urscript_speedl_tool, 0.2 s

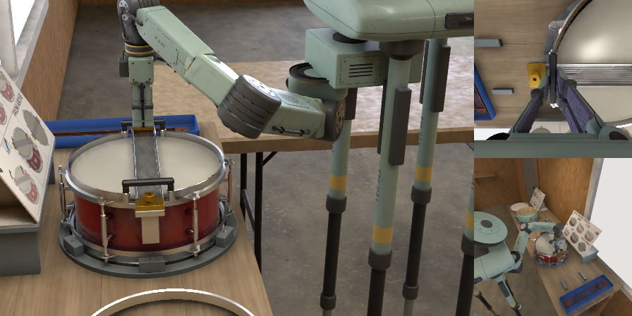R -204 637 1635, -1 100 0, 13 0 -99, 13. Base. Camera 1658, 0 41 91, 100 -1 0

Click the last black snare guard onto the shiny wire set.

speedl(in_tool([0.000, 0.000, 0.000, 0.00, 0.00, 0.00]), a=5)
rq_move(195)
set_base([0.000, 0.000, 0.00])
